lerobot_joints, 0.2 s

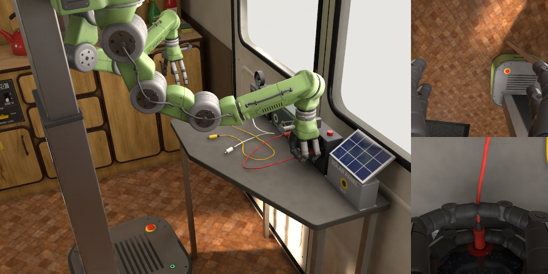R joints 24 15 37 57 126 140 21, 533 -404 36, -1 0 -100, 16 99 0, 0, tips 18 -8 129, 18 4 129, -18 12 129, -18 -13 130. L joints 24 -32 85 59 58 -145 124, 415 345 74, 0 0 -100, 0 -100 0, 126, tips 18 74 147, 18 -74 147, -18 -74 147, -18 74 147. Torso joints 638. Base. Camera -198 -1297 802, 35 78 -51, 90 -44 -6
{"right_j1.pos": 24.5, "right_j2.pos": 14.9, "right_j3.pos": 36.9, "right_j4.pos": 56.6, "right_j5.pos": 126.2, "right_j6.pos": 139.6, "right_j7.pos": 21.2, "right_grip.pos": 0, "right_thumb_x.pos": 18.2, "right_thumb_y.pos": -7.9, "right_thumb_z.pos": 128.6, "right_index_x.pos": 18.4, "right_index_y.pos": 4.4, "right_index_z.pos": 128.8, "right_middle_x.pos": -18.4, "right_middle_y.pos": 11.8, "right_middle_z.pos": 129.2, "right_ring_x.pos": -18.4, "right_ring_y.pos": -12.9, "right_ring_z.pos": 129.7, "left_j1.pos": 23.9, "left_j2.pos": -31.9, "left_j3.pos": 84.7, "left_j4.pos": 58.5, "left_j5.pos": 57.7, "left_j6.pos": -144.9, "left_j7.pos": 123.8, "left_grip.pos": 100, "left_thumb_x.pos": 18.4, "left_thumb_y.pos": 74.0, "left_thumb_z.pos": 146.6, "left_index_x.pos": 18.4, "left_index_y.pos": -74.1, "left_index_z.pos": 146.5, "left_middle_x.pos": -18.4, "left_middle_y.pos": -74.1, "left_middle_z.pos": 146.5, "left_ring_x.pos": -18.4, "left_ring_y.pos": 74.1, "left_ring_z.pos": 146.5, "t1.pos": 638.0, "forward.pos": 0.0, "left.pos": 0.0, "turn_left.pos": 0.0}

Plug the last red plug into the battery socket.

{"right_j1.pos": 24.5, "right_j2.pos": 12.1, "right_j3.pos": 41.1, "right_j4.pos": 57.1, "right_j5.pos": 123.3, "right_j6.pos": 143.4, "right_j7.pos": 17.4, "right_grip.pos": 19, "right_thumb_x.pos": 18.2, "right_thumb_y.pos": -20.9, "right_thumb_z.pos": 130.6, "right_index_x.pos": 18.4, "right_index_y.pos": 21.4, "right_index_z.pos": 130.8, "right_middle_x.pos": -18.4, "right_middle_y.pos": 19.8, "right_middle_z.pos": 131.2, "right_ring_x.pos": -18.4, "right_ring_y.pos": -19.9, "right_ring_z.pos": 130.7, "left_j1.pos": 23.9, "left_j2.pos": -31.9, "left_j3.pos": 84.7, "left_j4.pos": 58.5, "left_j5.pos": 57.7, "left_j6.pos": -144.9, "left_j7.pos": 123.7, "left_grip.pos": 100, "left_thumb_x.pos": 18.4, "left_thumb_y.pos": 74.0, "left_thumb_z.pos": 146.6, "left_index_x.pos": 18.4, "left_index_y.pos": -74.1, "left_index_z.pos": 146.5, "left_middle_x.pos": -18.4, "left_middle_y.pos": -74.1, "left_middle_z.pos": 146.5, "left_ring_x.pos": -18.4, "left_ring_y.pos": 74.1, "left_ring_z.pos": 146.5, "t1.pos": 638.1, "forward.pos": 0.1, "left.pos": 0.0, "turn_left.pos": 0.0}
